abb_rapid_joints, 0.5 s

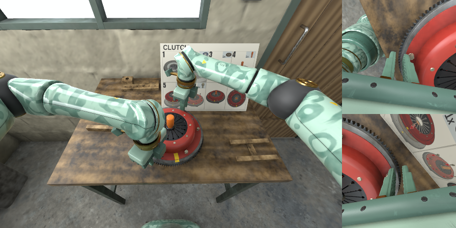R joints 86 11 -83 68 -139 109 -40, 566 -56 80, 1 -1 -100, 88 -48 1, 15. L joints 92 24 -99 126 110 -102 14, 331 60 81, -1 0 -100, 87 -50 -1, 15. Torso joints 304. Base. Head 0 50. Camera 157 0 515, 64 0 -77, 0 -100 0
T_ROB_R: MoveAbsJ [85.9,11.5,-83.1,67.8,-138.6,108.8,-40.4], vmax, fine, tool0;
T_ROB_R: g_MoveTo 15.5;
T_ROB_L: MoveAbsJ [91.5,24.4,-98.5,125.9,110.3,-102.0,14.3], vmax, fine, tool0;
T_ROB_L: g_MoveTo 15.5;
Set_torso [304.1];
Set_base [0.0,0.0,0.0];
Set_head [0.0,50.0];

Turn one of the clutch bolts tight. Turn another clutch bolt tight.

T_ROB_R: MoveAbsJ [86.1,13.7,-83.3,69.5,-137.8,108.6,-40.8], vmax, fine, tool0;
T_ROB_R: g_MoveTo 16.7;
T_ROB_L: MoveAbsJ [91.7,26.9,-98.7,127.7,109.7,-101.8,13.5], vmax, fine, tool0;
T_ROB_L: g_MoveTo 16.8;
